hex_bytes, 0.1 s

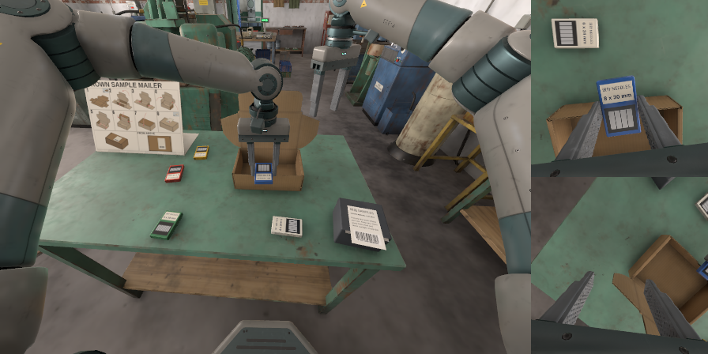R 190 234 567, 1 100 0, -87 0 -50, 79. L -5 368 415, -1 100 -1, -100 -1 0, 54. Base. Head 1 43. Camera 482, 0 69 73, 100 0 0

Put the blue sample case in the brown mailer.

8008008008008008006247007588078007F881CA00800800800800800
